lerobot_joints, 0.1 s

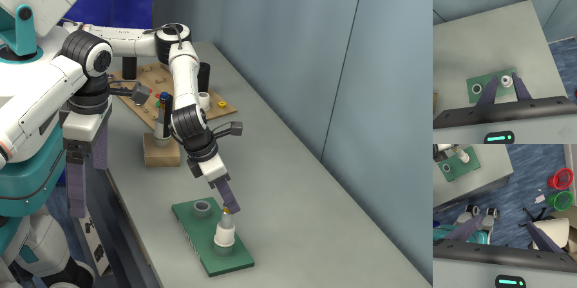R joints 142 62 -97 116 -50 113 -120, 300 -279 1152, 0 0 -100, 0 -100 0, 128. L joints 97 4 -97 83 -109 90 103, 547 3 933, 41 18 -89, 41 -91 0, 40. Torso joints 331. Base. Camera 557 -1138 1864, -4 83 -56, 99 12 10
{"right_j1.pos": 141.7, "right_j2.pos": 62.4, "right_j3.pos": -97.3, "right_j4.pos": 115.6, "right_j5.pos": -50.0, "right_j6.pos": 113.1, "right_j7.pos": -119.9, "right_grip.pos": 100, "left_j1.pos": 97.0, "left_j2.pos": 4.2, "left_j3.pos": -97.2, "left_j4.pos": 83.1, "left_j5.pos": -108.5, "left_j6.pos": 90.2, "left_j7.pos": 103.4, "left_grip.pos": 32, "t1.pos": 331.1, "forward.pos": 0.0, "left.pos": 0.0, "turn_left.pos": 0.0}

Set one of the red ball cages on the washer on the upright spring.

{"right_j1.pos": 141.7, "right_j2.pos": 62.5, "right_j3.pos": -97.3, "right_j4.pos": 115.7, "right_j5.pos": -49.9, "right_j6.pos": 113.1, "right_j7.pos": -119.8, "right_grip.pos": 100, "left_j1.pos": 97.8, "left_j2.pos": 4.2, "left_j3.pos": -96.5, "left_j4.pos": 83.0, "left_j5.pos": -107.9, "left_j6.pos": 90.9, "left_j7.pos": 103.0, "left_grip.pos": 32, "t1.pos": 331.2, "forward.pos": 0.0, "left.pos": 0.0, "turn_left.pos": 0.0}
